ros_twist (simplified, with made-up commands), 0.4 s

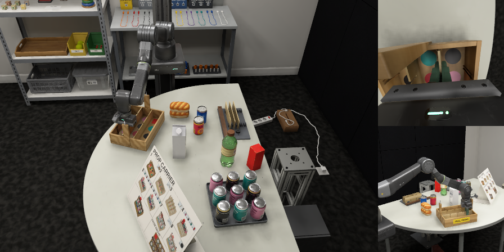R 746 -269 44, 11 -5 -99, -42 -91 0, 4. Base. Camera 2029 -117 1184, -75 11 -65, 13 99 2

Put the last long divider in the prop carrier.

twist: {linear: {x: -0.001, y: 0.000, z: 0.000}, angular: {x: 0.00, y: 0.01, z: 0.00}}
gripper: {position: 0.014}
cmd_vel: {linear: {x: 0.000, y: 0.000}, angular: {z: 0.000}}
